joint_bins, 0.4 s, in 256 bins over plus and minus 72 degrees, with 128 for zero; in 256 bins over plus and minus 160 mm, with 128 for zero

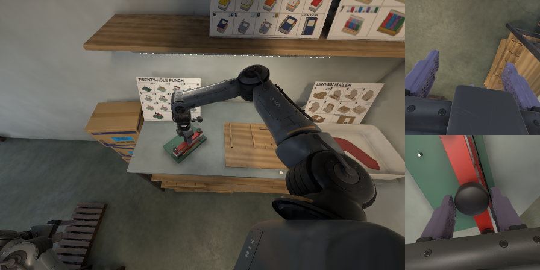R joints 87 49 -108 88 -70 -2 57, 508 -338 122, 0 0 -100, -95 32 0, 52. L joints 35 6 -4 74 22 -110 14, 604 303 151, 0 0 -100, 58 -82 0, 94. Torso joints 567. Base. Camera 200 -57 806, 30 -44 -85, -82 -57 0

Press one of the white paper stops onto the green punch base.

129 129 129 129 126 128 129 158 128 128 128 128 128 128 128 255 128 128 128 128
